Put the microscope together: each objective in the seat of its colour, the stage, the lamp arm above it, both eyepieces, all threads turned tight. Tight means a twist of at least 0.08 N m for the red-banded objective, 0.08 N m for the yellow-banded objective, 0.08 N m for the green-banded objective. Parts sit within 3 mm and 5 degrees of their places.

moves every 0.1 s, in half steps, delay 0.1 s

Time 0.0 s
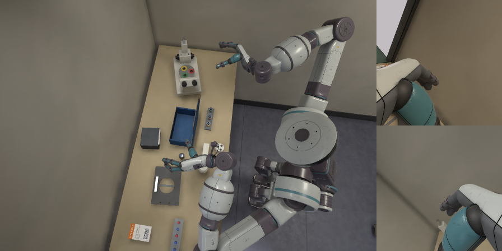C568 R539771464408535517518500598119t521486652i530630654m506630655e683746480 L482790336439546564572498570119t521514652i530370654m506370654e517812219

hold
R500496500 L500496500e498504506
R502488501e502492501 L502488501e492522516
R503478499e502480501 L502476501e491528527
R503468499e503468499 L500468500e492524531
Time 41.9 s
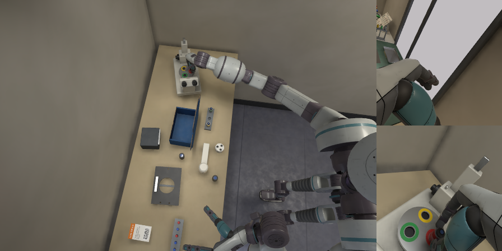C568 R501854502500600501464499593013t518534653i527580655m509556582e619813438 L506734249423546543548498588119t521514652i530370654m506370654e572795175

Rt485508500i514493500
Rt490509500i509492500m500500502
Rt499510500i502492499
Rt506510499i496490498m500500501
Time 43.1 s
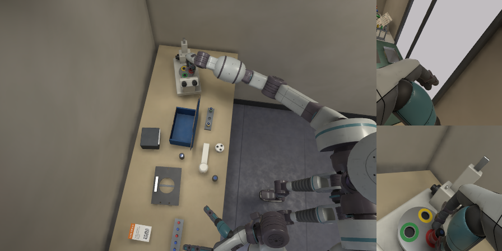C568 R501854502500600501464499593005t513539653i530574655m509556587e619813438 L506734249423546543548499588119t521514652i530370654m506370654e572795175

Rt511510497i495492497
Rt509511497
Rt503500500i498502500
Rt502497499i500505500
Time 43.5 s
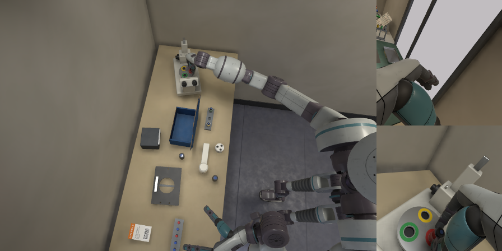C568 R501854502500600501464499593009t520536654i524576655m509556587e619813438 L506734249423546543548499588119t521514652i530370654m506370654e572795175

Rt501497499i501505500
Rt496498500i505503500
Rt489502500i510498500
Rt485507500i514494500
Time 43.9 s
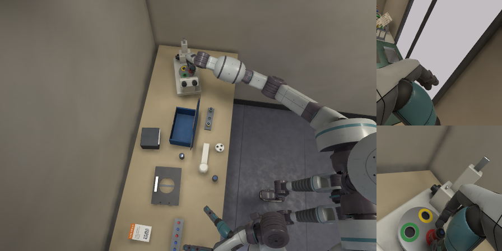C568 R501854502500600501464499593014t516534653i530580655m509556587e619813438 L506734249423546543548498588119t521514652i530370654m506370654e572795175

Rt487509500i512492500
Rt495509500i505492500
Rt503510499i497490498
Rt509511499i494489497
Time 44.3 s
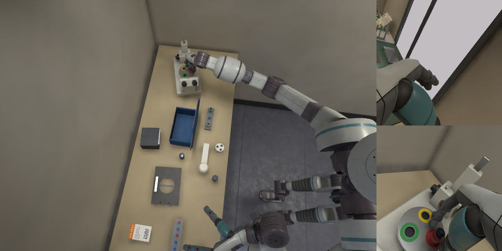C568 R501854502500600501464499593000t505544653i539570655m509556587e619813438 L506734249423546543548498588119t521514652i530370654m506370654e572795175

Rt510507500i495493498
hold
Rt510506499i496495498
Rt511506498i495495497
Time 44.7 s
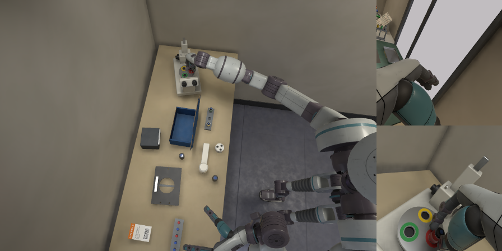C568 R501854502500600501464499593000t507543654i536569655m509556587e619813438 L506734249423546543548498588119t521514652i530370654m506370654e572795175

Rt512506498i494495497
Rt512507498i493495497
Rt513508498i494494497
Rt512510497i495493497
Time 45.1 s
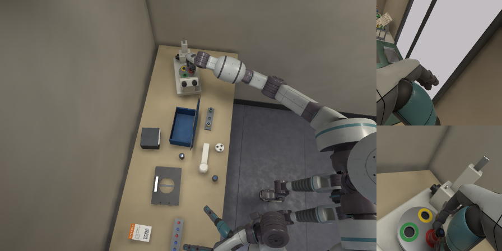C568 R501854502500600501464499593006t514538654i529574655m509556587e619813438 L506734249423546543548499588119t521514652i530370654m506370654e572795175

Rt510511497i496492497
Rt504500499i496501500
Rt503498499i499504500
Rt501497499i500505500
